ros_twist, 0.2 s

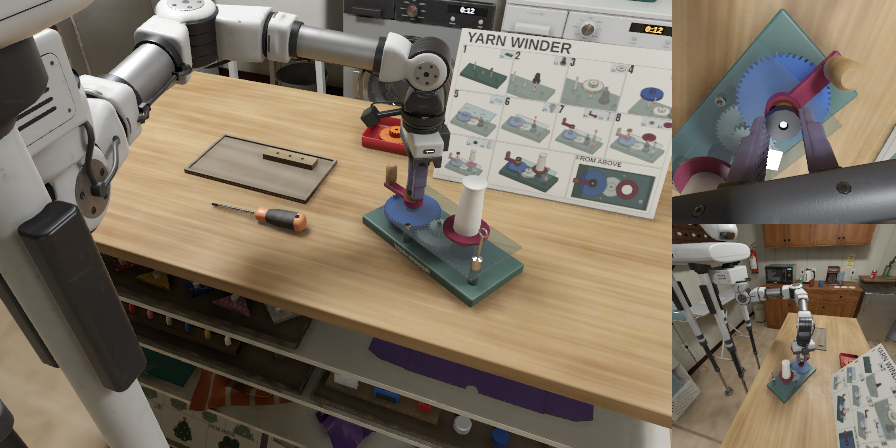R 695 -290 916, 0 0 -100, 89 46 0, 28. Base. Camera -59 -451 1470, 71 29 -64, 38 -93 -1

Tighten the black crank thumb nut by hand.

twist: {linear: {x: 0.000, y: 0.000, z: 0.000}, angular: {x: 0.00, y: 0.00, z: 0.00}}
gripper: {position: 0.038}
cmd_vel: {linear: {x: 0.000, y: 0.000}, angular: {z: 0.00}}
